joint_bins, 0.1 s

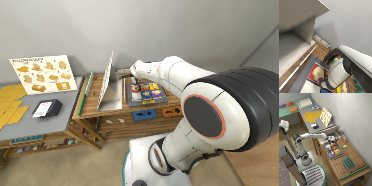R joints -11 -5 127 -35 23 31, 584 83 99, 7 -3 -100, 100 -4 7, 67, tips 21 22 176, 34 110 178, 9 110 178, -14 57 94, -30 55 84. Torso joints 389. Base. Camera 17 144 652, 64 -11 -76, -16 -99 0

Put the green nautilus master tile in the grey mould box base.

127 134 121 111 140 150 116 128 129 128 128 126 128 128 126 128 128 128 128 128 128 128 128 128 128 128
